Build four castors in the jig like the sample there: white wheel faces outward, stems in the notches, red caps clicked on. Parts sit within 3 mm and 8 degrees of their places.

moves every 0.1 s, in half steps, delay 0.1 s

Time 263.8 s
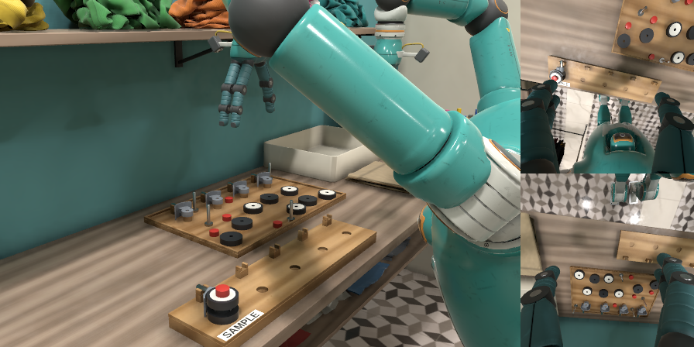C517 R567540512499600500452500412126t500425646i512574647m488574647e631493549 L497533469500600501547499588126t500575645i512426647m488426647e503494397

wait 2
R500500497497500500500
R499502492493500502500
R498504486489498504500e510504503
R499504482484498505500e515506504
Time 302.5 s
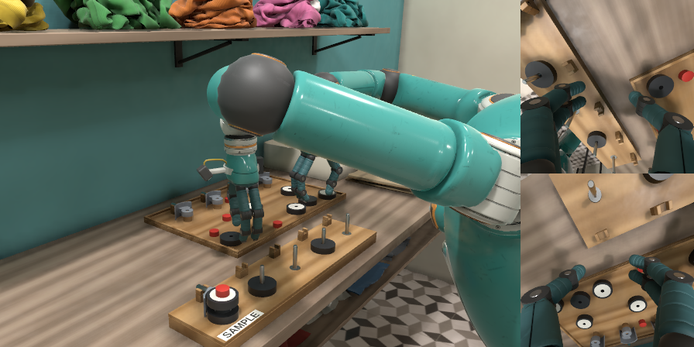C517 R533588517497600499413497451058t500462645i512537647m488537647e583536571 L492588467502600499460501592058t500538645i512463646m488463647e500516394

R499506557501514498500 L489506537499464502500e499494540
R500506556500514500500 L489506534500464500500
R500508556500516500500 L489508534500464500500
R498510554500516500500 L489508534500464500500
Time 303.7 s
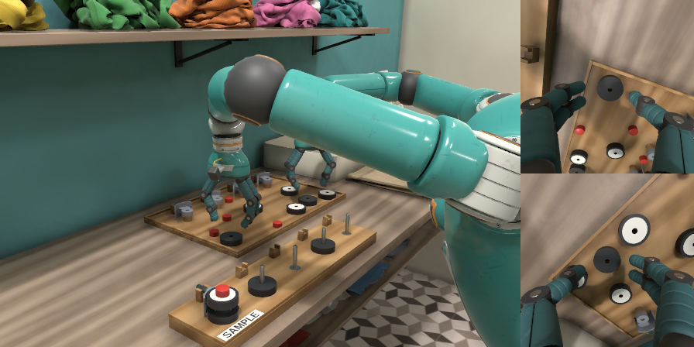C517 R533594552498600499402498481058t500462645i512537647m488537647e602538582 L485593491502600500406502534058t500538645i512463646m488463647e500518419

R499506507 L495510514
L499502504502496501500
hold
hold
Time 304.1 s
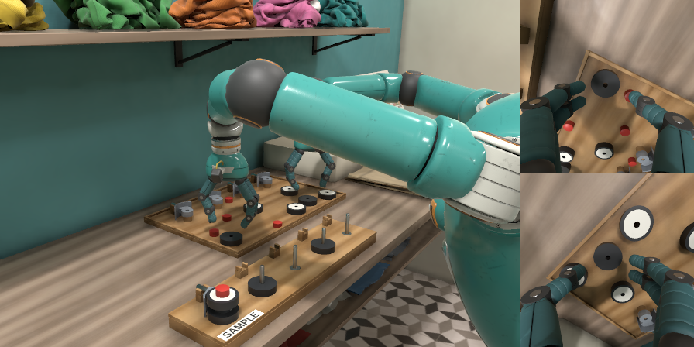C517 R533595553498600499402498481058t500462645i512537647m488537647e603538582 L484595493502600500403502525058t500538645i512463646m488463647e500520422

R501510498 L498510499t500499500i500501500m500501500
R500520497 L498520499t500495500i500503500m500503500
R500532497 L501534498t500499500i500501500m500501500
R500540500 L501540498
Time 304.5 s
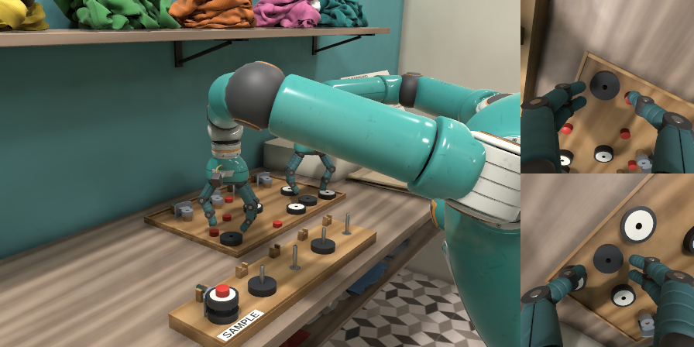C517 R533598553498600500402498481058t500462645i512537647m488537647e602539582 L484598493502600501403502526055t500536646i512464647m488464647e500521422

R501538498 L500536500
R501526498 L500524500
R500512500 L498512499
hold
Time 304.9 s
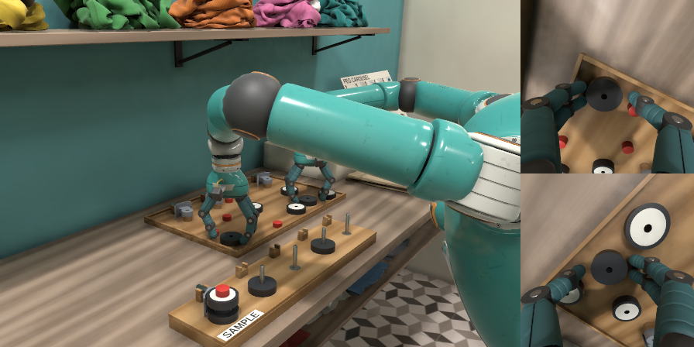C517 R533605553498600500402498481058t500462645i512537647m488537647e602543582 L484605493502600500403502526055t500537645i512464646m488464647e499524423

L500500500
hold
Rt500504500i500496500m500496500 Lt500496500i500504500m500504500
Rt500512500i500488500m500488500 L500500500500502500500t500488500i500512500m500512500
Rt500512500i500488500m500488500 Lt500496500i500503500m500503500
Rt500502500i500499500m500498500 Lt500491498i500507499m500507499
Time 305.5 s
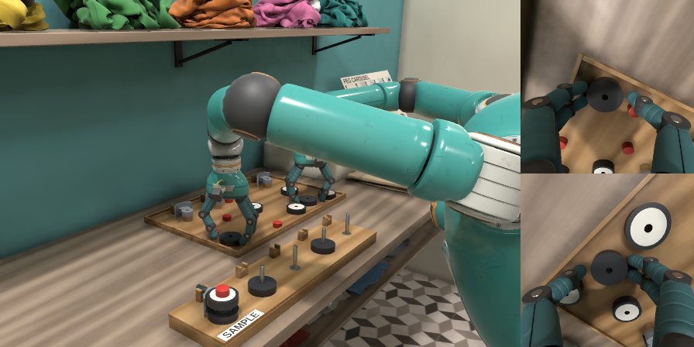C517 R533605553498600500402498481051t500465645i512533647m488533647e602543582 L484605493502600501403502526048t500533646i512468647m488468647e499524423

Rt500505499i500497499m500497499 Lt500488497i500508498m500509498
Rt500511497i500493498m500493498 Lt500487497i500510498m500510498
R500500500t500514496i500490497m500490497 L500496500t500487497i500511498m500511498
R500496500t500512497i500490498 L500478500m500512498
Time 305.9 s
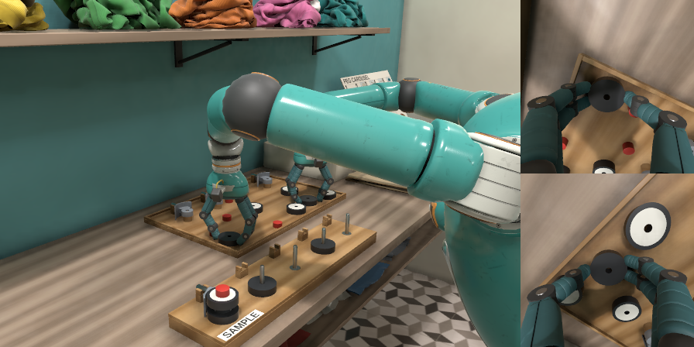C517 R533605553498600500402498481042t500470645i512529646m488529646e602543582 L484605493502600500404502526041t500529645i512471646m488471647e499525423

R500488500t500513497i500489498m500489498 L500458500
R500480500 L506450495500510500500
R501474498 L511456489500520500500
R501466496 L514466485500528500500
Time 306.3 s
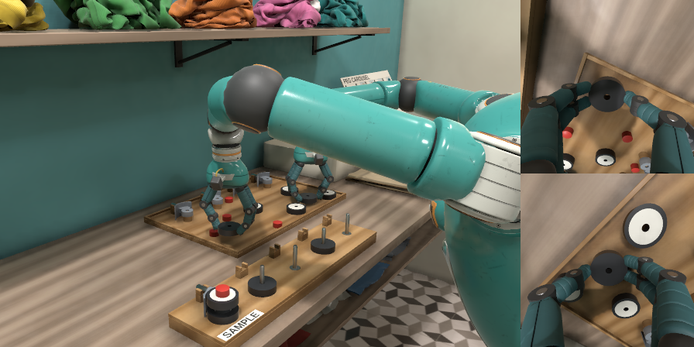C517 R533603553498600500402498481041t500471645i512528646m488529646e602542582 L484597492502600500404502529041t500529645i512471646m488471647e499521421

R503460490 L516476482500534500500e503480482
R506464479500494500500e497480498 L517482481500536500500
R508470471500486500500e495478496 L519486479498536499500
R510474465500484500500 L520488477498534499500
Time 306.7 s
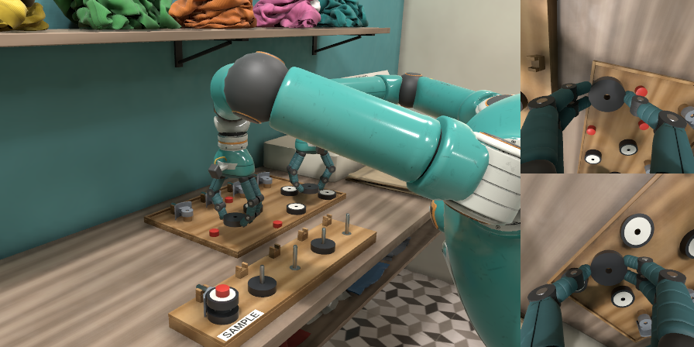C517 R533595550497600500402497480041t500471645i512528646m488528646e602539582 L488591488501600500414501551041t500529645i512471646m488471647e500517417

R512482461501484498500 L522492479500534500500
R512486459500486500500 L522492479500536500500
R512488459500486500500 L520494477500536500500
R512490459500484500500 L520494477500534500500
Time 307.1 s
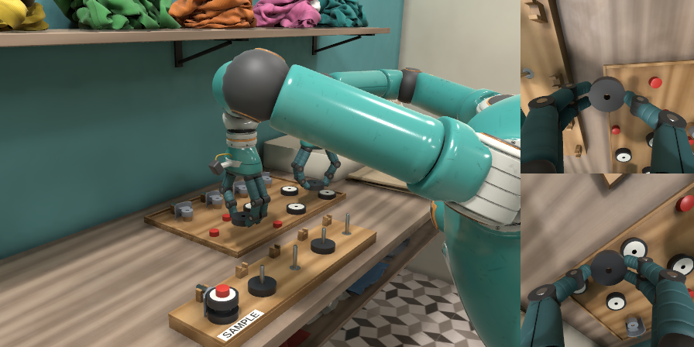C517 R536591542498600500405498468041t500471645i512528646m488528646e600536581 L492589484501600499431501572041t500529645i512471646m488471647e500516411

R511492456500484500500 L522494479498534499500
R513494457498484499500 L522494479498536499500
R513494457498484499500 L520496477500534500500
R513494457500484500500 L521496476500534500500
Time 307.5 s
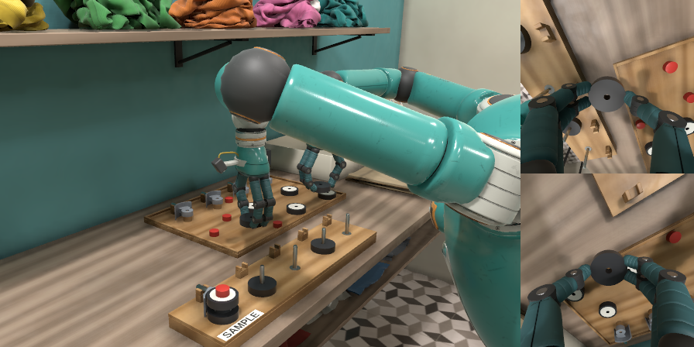C517 R538589533498600499410498457041t500471645i512528646m488528646e597536579 L497588479501600499453502588041t500529645i512471646m488471647e500515406

R513494457500486500500 L523496477500536500500e503492480
R511496456500486500500 L523496477498536499500
R511496456500484500500 L520496477498534499500
R513498457500484500500 L520498477501534498500
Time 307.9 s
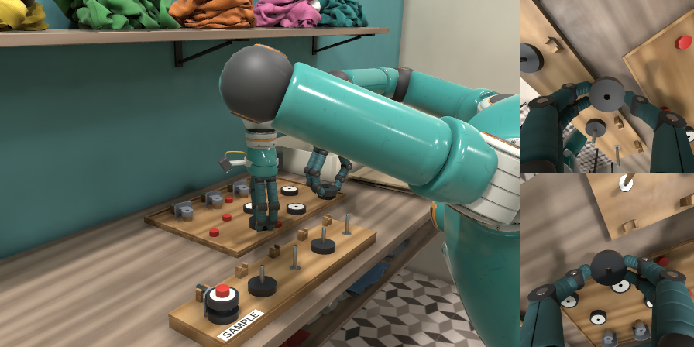C517 R541588523498600499415498447041t500471645i512528646m488528646e593535577 L501587474500600498478502598041t500529645i512472646m488471647e500514401

R513498457498486499500 L523498477501536498500
R511498456498486499500 L523498477500534500500
R510498457500484500500 L520500477500534500500
R513500457500484500500 L520500477498536499500
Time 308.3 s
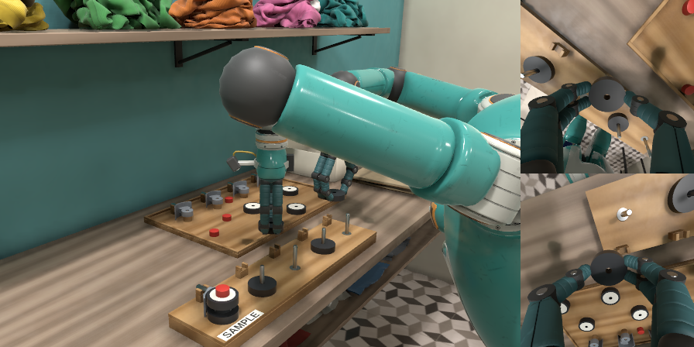C517 R544587513498600499422498438041t500471645i512528646m488528646e587535574 L506587469500600499504502600041t500529645i512472646m488471647e500514396

R513500457500484500500e473494479 L523500477498536499500
R513500457500486500500e475492480 L523500477500534500500e505496481
R512500459500486500500 L520500477500534500500e506492479
R510500465500488500500 L522498479500534500500e505496481
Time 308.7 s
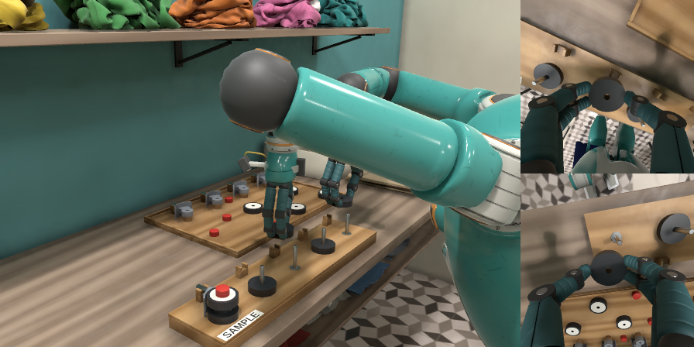C517 R546587504498600499430498429041t500471645i512528646m488528646e582534570 L511587464499600498531502595041t500529645i512472646m488471647e501515392

R509500472498490499500 L522500479500534500500
R506500479498492499500 L520500477500534500500
R503500487 L517500481498530499500
R502500494500498500500 L511500489498518499500
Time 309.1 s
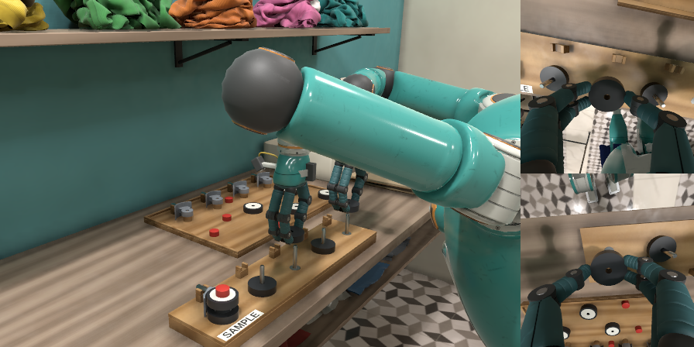C517 R548587497499600499436498423041t500471645i512528646m488528646e577534566 L515587459498600498555502584041t500529645i512472646m488471647e501514388

hold
hold
hold
hold
R500506500 L500506497
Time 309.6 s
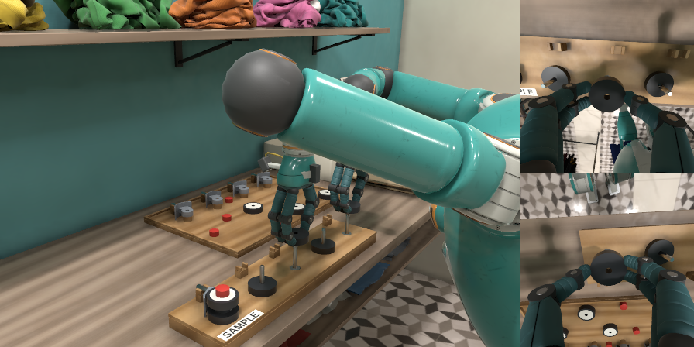C517 R548587496499600499436498423041t500471645i512528646m488528646e577534566 L517587457499600498561503579041t500529645i512472646m488471647e502515387

R498514499 L498514496500500497500
R498514499 L498516499
R500510500 L500512500
R500510500 L500508500
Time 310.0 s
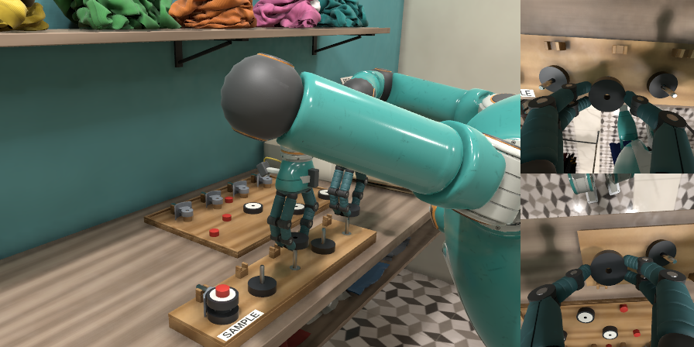C517 R548589496499600499436498423041t500471645i512528646m488528646e576535566 L516589457500600498561502579041t500529645i512472646m488471647e501516386

R500508500 L500506500
R500504500 L500504500
hold
hold
